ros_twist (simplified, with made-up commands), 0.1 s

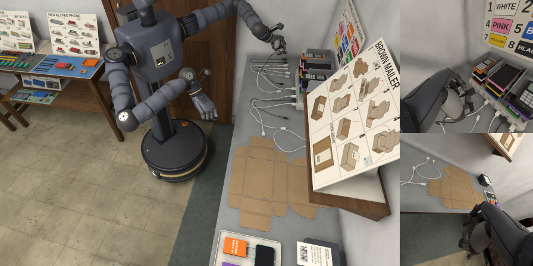R 504 -58 969, 0 0 -100, 100 0 0, 12, tips 17 28 106, 17 66 108, 6 44 74, -10 40 66, -22 39 60. L 495 527 1024, 52 11 -85, 21 -98 0, 4, tips 19 -32 107, 18 -58 109, 6 -45 63, -10 -43 56, -22 -42 50. Base. Camera 1079 -580 1804, -50 40 -77, 68 73 -6

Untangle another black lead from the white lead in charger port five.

right_twist: {linear: {x: 0.000, y: 0.000, z: 0.000}, angular: {x: 0.00, y: 0.00, z: 0.00}}
right_gripper: {position: 0.012}
right_thumb: {thumb_x: 0.000, thumb_y: 0.000, thumb_z: 0.000}
right_index: {index_x: 0.000, index_y: 0.000, index_z: 0.000}
right_middle: {middle_x: 0.000, middle_y: 0.000, middle_z: 0.000}
right_ring: {ring_x: 0.000, ring_y: 0.000, ring_z: 0.000}
right_little: {little_x: 0.000, little_y: 0.000, little_z: 0.000}
left_twist: {linear: {x: 0.016, y: -0.116, z: 0.193}, angular: {x: -0.01, y: -0.03, z: -0.42}}
left_gripper: {position: 0.000}
left_thumb: {thumb_x: -0.001, thumb_y: 0.022, thumb_z: 0.014}
left_index: {index_x: -0.004, index_y: -0.020, index_z: 0.020}
left_middle: {middle_x: 0.000, middle_y: 0.000, middle_z: 0.000}
left_ring: {ring_x: 0.000, ring_y: 0.000, ring_z: 0.000}
left_little: {little_x: 0.000, little_y: 0.000, little_z: 0.000}
cmd_vel: {linear: {x: 0.000, y: 0.000}, angular: {z: 0.00}}
